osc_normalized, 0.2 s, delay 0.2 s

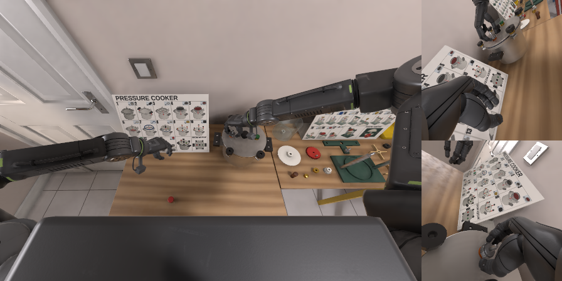R 480 -97 163, -1 -1 -100, 58 82 -1, 29, tips 13 18 104, 20 60 105, 5 60 105, -8 34 53, -18 33 48. L 376 187 153, 0 -1 -100, -71 71 0, 16, tips 13 -25 105, 20 -54 106, 6 -54 106, -8 -33 56, -18 -33 50. Base. Head 0 58. Camera 123 1 677, 53 0 -85, 0 -100 0

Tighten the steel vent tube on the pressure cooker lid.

[0.013, 0.012, 0.000, 0.000, -0.012, 0.216, 0.27, 0.000, 0.000, 0.000, 0.000, 0.000, 0.000, 0.000, 0.000, 0.000, 0.000, 0.000, 0.000, 0.000, 0.000, 0.000, 0.000, 0.004, 0.000, 0.000, 0.000, 0.000, 0.60, 0.000, 0.000, 0.000, 0.000, 0.000, 0.000, 0.000, 0.000, 0.000, 0.000, 0.000, 0.000, 0.000, 0.000, 0.000, 0.000, 0.000, 0.000, 0.000, 0.000]
